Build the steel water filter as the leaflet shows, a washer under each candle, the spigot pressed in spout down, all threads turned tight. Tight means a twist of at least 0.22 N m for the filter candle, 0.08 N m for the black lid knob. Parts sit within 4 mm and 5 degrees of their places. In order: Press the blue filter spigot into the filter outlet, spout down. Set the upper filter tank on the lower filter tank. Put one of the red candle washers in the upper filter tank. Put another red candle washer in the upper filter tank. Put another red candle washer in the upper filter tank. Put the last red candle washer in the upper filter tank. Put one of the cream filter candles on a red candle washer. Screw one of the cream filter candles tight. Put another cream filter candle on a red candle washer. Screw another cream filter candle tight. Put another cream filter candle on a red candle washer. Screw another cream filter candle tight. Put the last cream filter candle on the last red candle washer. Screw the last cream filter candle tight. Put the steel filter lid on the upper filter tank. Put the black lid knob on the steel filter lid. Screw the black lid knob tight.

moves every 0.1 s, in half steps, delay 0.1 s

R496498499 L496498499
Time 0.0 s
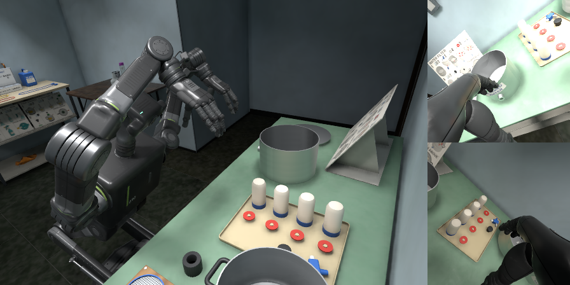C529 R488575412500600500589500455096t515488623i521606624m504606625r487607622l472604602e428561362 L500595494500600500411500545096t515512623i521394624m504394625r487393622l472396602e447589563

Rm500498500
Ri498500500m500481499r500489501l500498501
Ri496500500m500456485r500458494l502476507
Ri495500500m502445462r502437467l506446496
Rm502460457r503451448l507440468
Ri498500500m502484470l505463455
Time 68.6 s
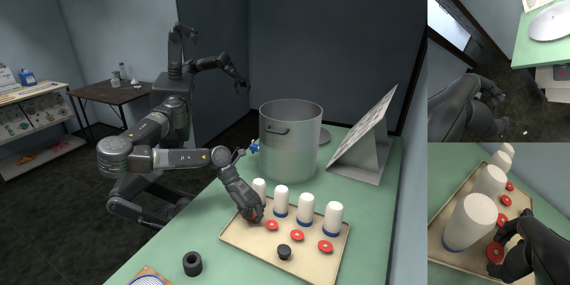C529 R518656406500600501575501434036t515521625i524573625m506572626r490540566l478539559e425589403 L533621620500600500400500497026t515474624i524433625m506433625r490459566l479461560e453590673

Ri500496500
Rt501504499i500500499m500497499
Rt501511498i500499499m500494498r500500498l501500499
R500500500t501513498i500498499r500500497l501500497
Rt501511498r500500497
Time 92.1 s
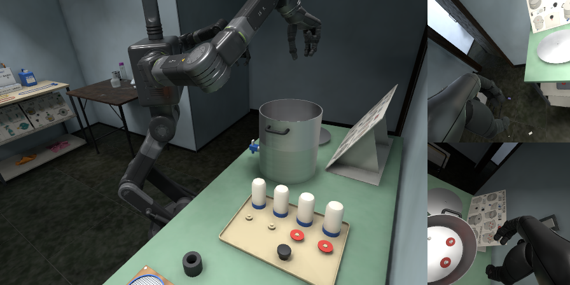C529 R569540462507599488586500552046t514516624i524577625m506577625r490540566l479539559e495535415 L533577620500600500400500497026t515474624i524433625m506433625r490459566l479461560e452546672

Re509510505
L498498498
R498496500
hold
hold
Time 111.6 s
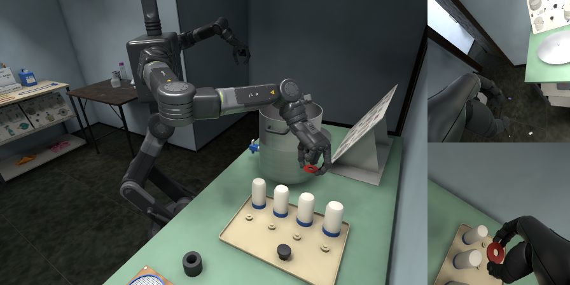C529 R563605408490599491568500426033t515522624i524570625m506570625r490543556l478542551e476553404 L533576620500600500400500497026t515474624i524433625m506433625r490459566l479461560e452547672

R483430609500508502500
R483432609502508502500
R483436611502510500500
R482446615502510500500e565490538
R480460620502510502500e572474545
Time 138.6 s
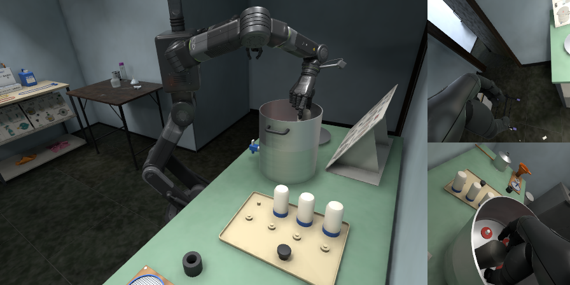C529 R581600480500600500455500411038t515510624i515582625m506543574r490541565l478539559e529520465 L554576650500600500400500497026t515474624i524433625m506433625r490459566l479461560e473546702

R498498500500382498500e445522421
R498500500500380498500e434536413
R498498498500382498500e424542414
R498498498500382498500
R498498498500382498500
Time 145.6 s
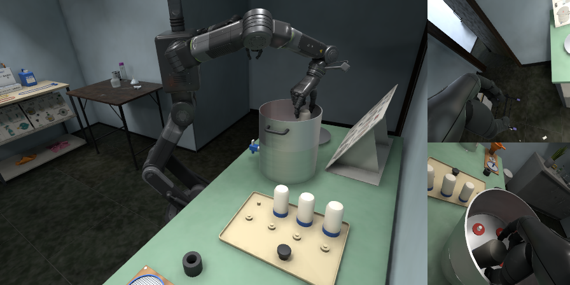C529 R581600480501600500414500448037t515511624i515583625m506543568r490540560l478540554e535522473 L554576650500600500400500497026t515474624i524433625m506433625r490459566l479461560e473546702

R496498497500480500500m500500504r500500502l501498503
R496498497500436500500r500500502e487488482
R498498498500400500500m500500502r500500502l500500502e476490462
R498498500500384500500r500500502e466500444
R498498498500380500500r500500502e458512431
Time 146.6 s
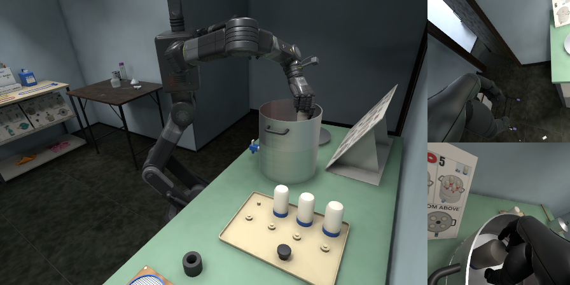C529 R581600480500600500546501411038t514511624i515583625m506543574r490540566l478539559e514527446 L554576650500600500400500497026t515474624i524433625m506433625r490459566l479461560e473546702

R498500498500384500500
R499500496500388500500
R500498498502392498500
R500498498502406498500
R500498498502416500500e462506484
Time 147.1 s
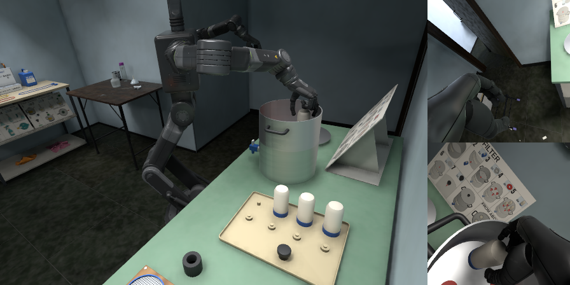C529 R580600480499600500599501489038t514511624i515583625m506543574r490540566l478539559e495535433 L554576650500600500400500497026t515474624i524433625m506433625r490459566l479461560e473546702

R502500498502422500500
R504500499502424500500
R502500498502424500500
R502498498500424498500e512520502
R500498498500420498500e523534506
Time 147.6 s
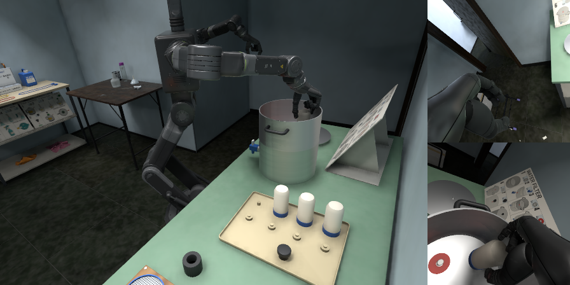C529 R581600480499600500585501553038t514511624i515583625m506543574r490540566l478539559e493537433 L554576650500600500400500497026t515474624i524433625m506433625r490459566l479461560e473546702

R500500500500414500500e537540512 Le502506498
R500500502502408500500
R502498502502396500500
R502498502500386500500
R501498504500380500500
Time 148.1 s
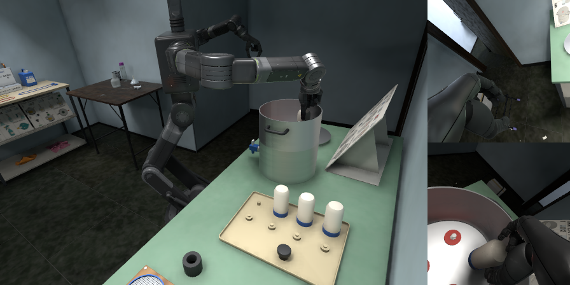C529 R581600479500600500520500598038t514511624i515583625m506543574r490540566l478539559e508544440 L554576650500600500400500497026t515474624i524433625m506433625r490459566l479461560e474547702

R499498504500380500500e594506573
R498500502500378500500e594490583
R498498500498394500500t500505500i500496500
R498496500498432500500i500495500
R496500497496466501500i500495500
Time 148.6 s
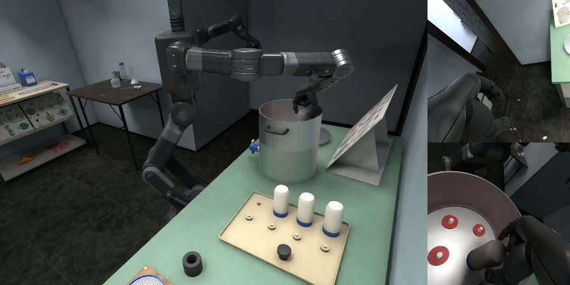C529 R581600480500600501432499573034t514513624i515581625m506543574r490540566l478539559e527543456 L555576650500600500400500497026t515474624i524433625m506433625r490459566l479461560e473546702

Rt500504500i500495500
R498496498498496500500i500495500
Rt500499500i500495500
Rt501501500i500498500
R498498500500504500500t501506500i501494499m500500499r500500499l501501499
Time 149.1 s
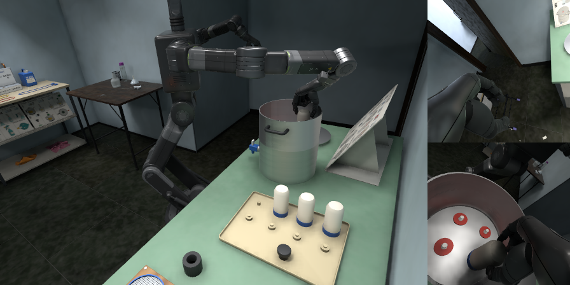C529 R581600480500600500425500566029t514515624i515576626m506543574r490540566l478539559e528543457 L554576650500600500400500497026t515474624i524433625m506433625r490459566l479461560e473546702

R498500498500538500500t501511499i501489498m500500497r500500497l501501498
R500500498498582500500t501513498i501487497l501500497
R498498498500612500500m500500497r500500497l501500497e421496423
R497498495500620498500t502513498i502486498m500500497r500500497
R497498495502624498500m500500497r500500497l500500498
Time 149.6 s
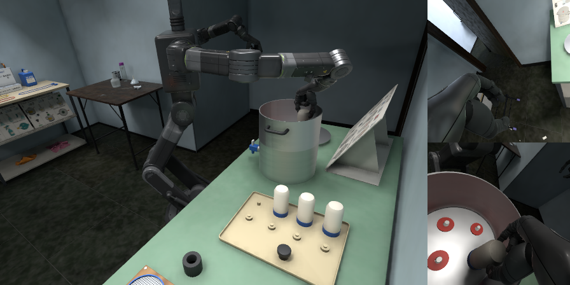C529 R581600480500600499472501596027t514517624i515574625m507543571r490540562l479539556e515543444 L554576650500600500400500497026t515474624i524433625m506433625r490459566l479461560e473546702

R498498498502622500500m500500497r500500497l500500498
R496498499502612500500e415490450
R496498499500600498500m500500497r500501497l500501498
R496498499500592498500
R496500501500586498500m500500497l500501498
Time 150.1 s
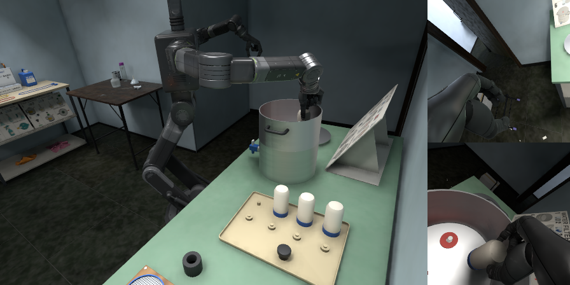C529 R581600479499600499562501578027t514517624i515574626m507543566r490540558l479540553e495541433 L554576650500600500400500497026t515474624i524433625m506433625r490459566l479461560e473545702

R496500501500582500500
R495498503500578500500i501486497m500501498r499501499l500501499
R495500503500580500500
R497500504500582500500
R497498504500586500500t504513498m500501499r500502499
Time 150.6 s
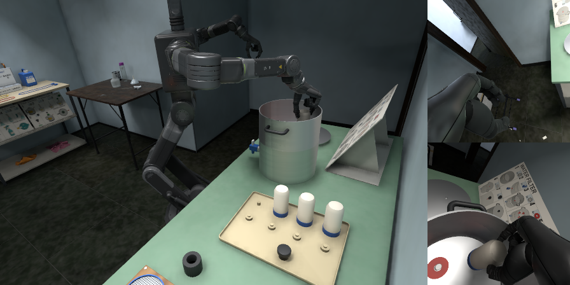C529 R581600479499600500598501520027t514517624i515574625m507544563r490541557l478541551e492541432 L554576650500600500400500497026t515474624i524433625m506433625r490459566l479461560e473545702

R497498504498596500500e547490521
R497498504498606500500
R499498504498614500500
R499498504498620500500e596486557
R501498504498622500500
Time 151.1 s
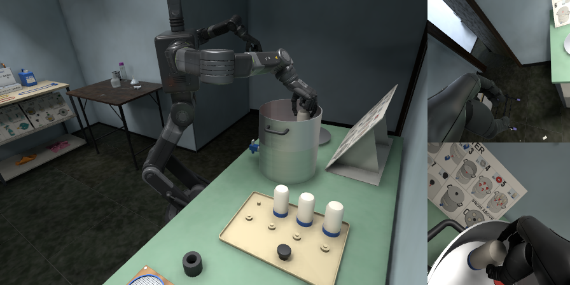C529 R580600479500600501578501437027t515517624i515574625m507545562r490543556l478541551e508539440 L554576650500600500400500497026t515474624i524433625m506433625r490459566l479461560e473546702

R501498504498620502500
R501498504500620502500e582496571 Le500500500
R499500504500622502500e573472576
R500498502498622502500e566452581
R502498502498618502500e553456575
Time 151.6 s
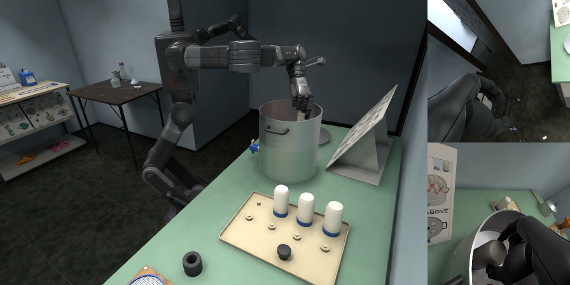C529 R580600480500600501485501401027t515517624i515574625m507545562r490543556l478541551e527534457 L554576650500600500400500497026t515474624i524433625m506433625r490459566l479461560e473546702

R502498500498592500500e536474554
R502498500500562500500e519484533
R500498498500540500500
R500498498500534500500
R500498500500534500500e509492518
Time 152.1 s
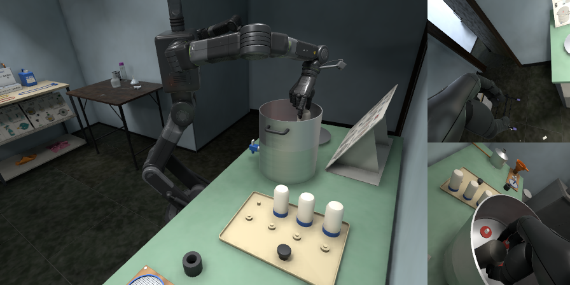C529 R580600480500600500430500428027t515517624i515574625m507545562r490543556l478541551e532531465 L554576650500600500400500497026t515474624i524433625m506433625r490459566l479461560e473546702

R500500500500534500500e511460534
R500498500500534500500t502512498i502487498e514440551
R500496498500524500500t500505499i500494499e510454542
R501496496500512500500t499500500i499500500
Rt500499500i500501500
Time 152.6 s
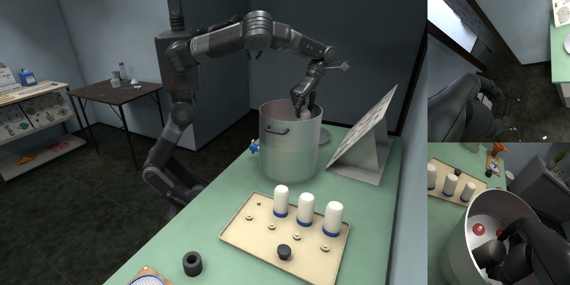C529 R581600480500600500415500448028t515517624i515575625m507545562r490543556l478541551e535522473 L554576650500600500400500497026t515474624i524433625m506433625r490459566l479461560e473546702

Rt501498500i501501500
R498498498t501498500i501501500
Rt501496500i500503500
Rt500495500i500506500m500499505r500498504l500500503
Ri500505500m500498507r500499503l500499503
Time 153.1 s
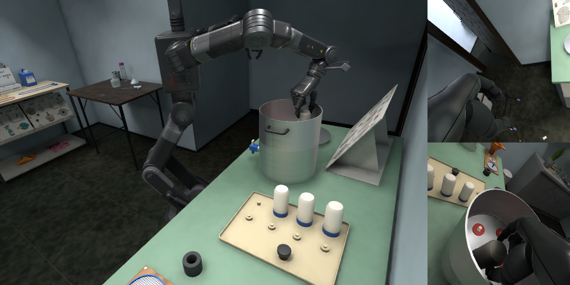C529 R581600480500600500414500448034t515513624i515579625m507545563r490543556l478541551e535522473 L554576650500600500400500497026t515474624i524433625m506433625r490459566l479461560e473546702

Rt500498500m500499508r500498507l501498506
Rm500500506r500500504
R498498498500468500500m500500504r500500504l500500503
R496500497500422500500m500500503r500500502l500500502e484488475
R496498499500390500500r500500502e469488453
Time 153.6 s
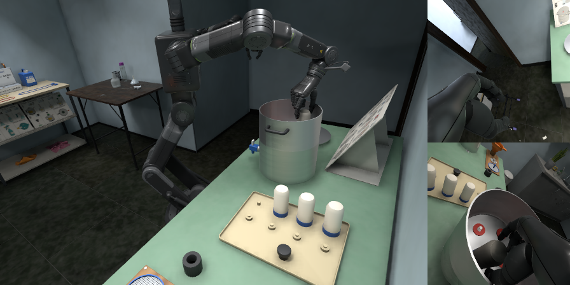C529 R581600480500600500422500437038t515510624i515583625m507544573r490541563l478540558e534520472 L555576650500600500400500497026t515474624i524433625m506433625r490459566l479461560e473546702

R496498499500382500500e461504435
R498498498500382498500r500499501l501500501e455516426
R500500498502380498500r500499501e444526417
R500498498500382500500e436532415
R498498498500382500500e426536416
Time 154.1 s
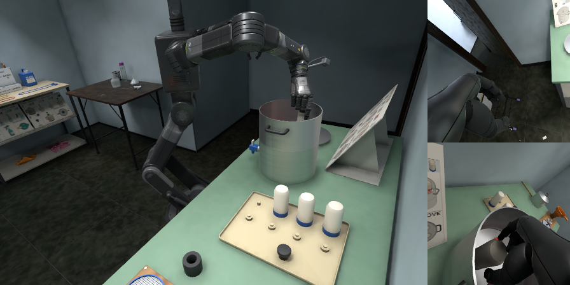C529 R581600480500600501513501401038t515510624i515583625m507544574r490540566l479539559e521524453 L554576650500600500400500497026t515474624i524433625m506433625r490459566l479461560e473546702

R499498496500382498500
R498498498500382498500
R498498498500384498500e405538433
R500500498500386500500
R501500496502396500500
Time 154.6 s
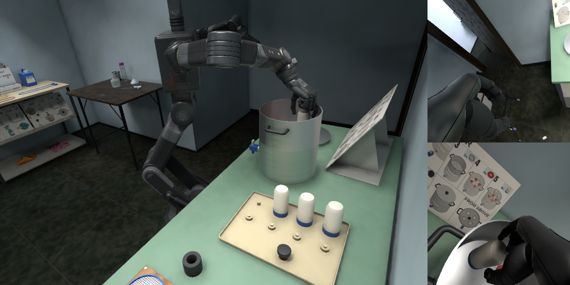C529 R581600480499600500591501459038t515510624i515583625m507544574r490540566l479539559e500533436 L554576650500600500400500497026t515474624i524433625m506433625r490459566l479461560e473546702

R501500496502410498500
R502500498502418498500
R502500498502422500500
R502498498502424500500
R502498498502426500500
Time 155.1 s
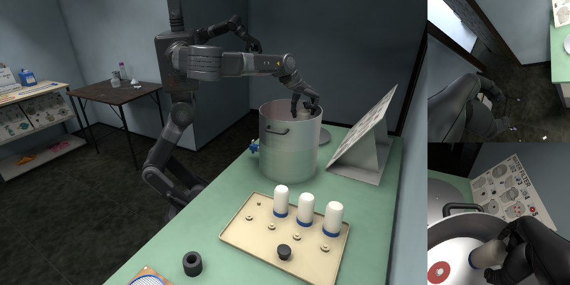C529 R581600480499600500594501534038t515510624i515583625m507544574r490540566l479539559e492537432 L554576650500600500400500497026t515474624i524433625m506433625r490459566l479461560e473546702

R502500498500424500500e517520505
R502498500500418498500
R500498502502412498500
R502496502502404500500
R500500502500392500500
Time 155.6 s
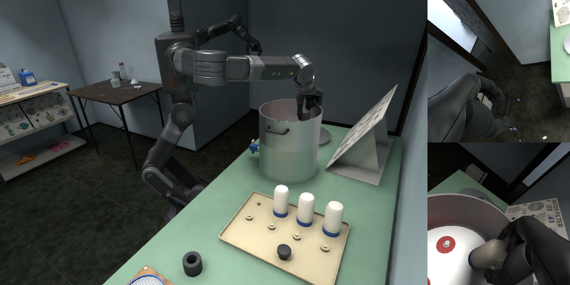C529 R581600479500600500550500586038t515510624i515583625m507544574r490540566l479539559e501540436 L554576650500600500400500497026t515474624i524433625m506433625r490459566l479461560e474547702

R500500502500384500500
R500498502500380500500
R500498502500380500500e597504578
R500500502498380500500t500501500i500499500
R500498502498406500500t500505500i500495500
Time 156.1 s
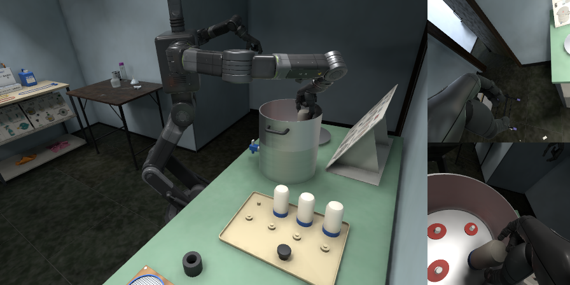C529 R581600480500600501454500589038t515510624i515583625m507544574r490540566l479539559e523543452 L554576650500600500400500497026t515474624i524433625m506433625r490459566l479461560e473546702

R498498502498442502500
R496498497498474502500t500505500i500495500
Rt500504500i500495500
Ri500495500
Rt500499500i500498500
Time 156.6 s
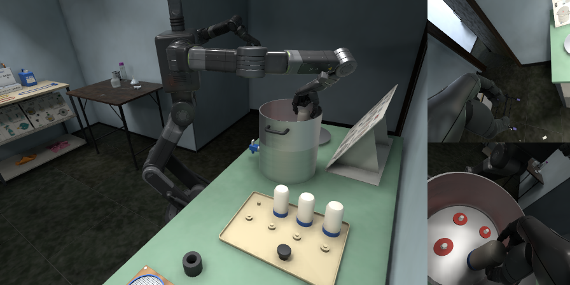C529 R581600480500600500425500566029t515516624i515576625m507544574r490540566l479539559e528543457 L554576650500600500400500497026t515474624i524433625m506433625r490459566l479461560e473546702

Rt501504500i501495500
Rt501509499i501490498m500500497r500500497l500500498
Rt501513498i501487497
Rm500500497r500500497l501500497
R499498496t501513498i502486498m500500497r500500497
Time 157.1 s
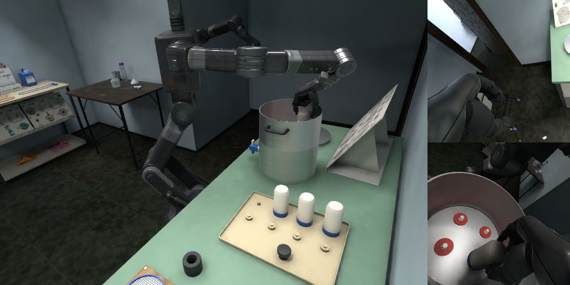C529 R581600480500600500425500567027t515517624i515575625m507544571r490540563l479539558e528543457 L554576650500600500400500497026t515474624i524433625m506433625r490459566l479461560e473546702

Rm500500497l501500498
R498498498m500500497r500500497l500500498
Rm500500497l500500498
Rm500500497r500501497l500500498
R496498497500510500500
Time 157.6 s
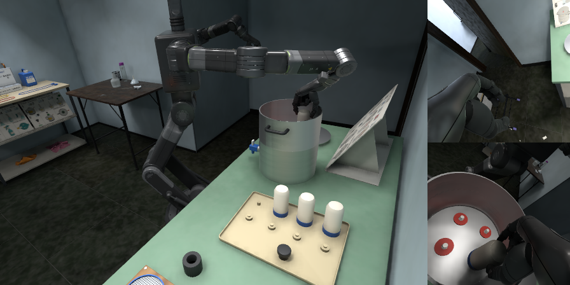C529 R581600480500600500425500567026t515518624i515575626m507544567r490540559l479539554e528543457 L554576650500600500400500497026t515474624i524433625m506433625r490459566l479461560e473546702

R496500497500550500500m500500497r500501498l500501498e469494465
R499500496500592500500
R497500495500616498500
R497498493500622498500m500501499r499501499l500501499e405498419
R497500493500622500500
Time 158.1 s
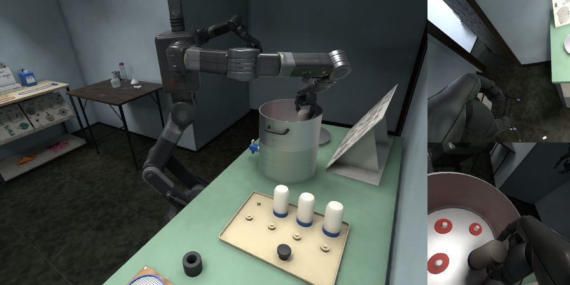C529 R581600480500600499478501598026t514518624i516575626m507544563r490541557l479540552e513543443 L554576650500600500400500497026t515474624i524433625m506433625r490459566l479461560e473546702

R497500495500620500500
R496500497500610498500t504512498i501486497r500501499l500501499e414488454 Le500500502
R496500497500598498500
R496500497500590498500
R496500499500584500500
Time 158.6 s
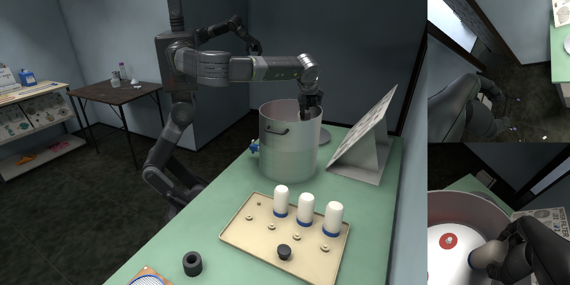C529 R581600479499600499566501575027t515518624i515575625m507545563r490543556l478542551e495540433 L554576650500600500400500497026t515474624i524433625m506433625r490459566l479461560e473546702

R496500501500580500500
R496500501500580500500
R496500501500580500500
R496498501500580500500
R496498501500586500500
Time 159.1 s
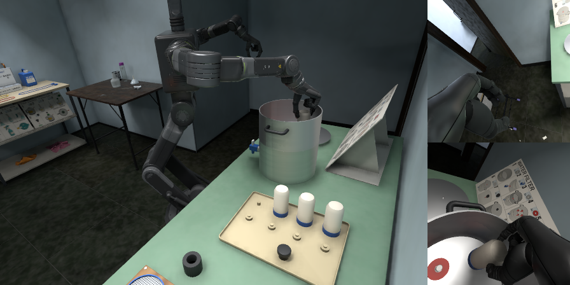C529 R581600479499600500599501516027t515519624i515576625m507545563r490543556l478542551e492540432 L554576650500600500400500497026t515474624i524433625m506433625r490459566l479461560e473546702

R496500501498596500500t501511499
R497500504498606500500e573486536
R497498504498614500500
R497498504498620500500
R497500504498622502500e597488567
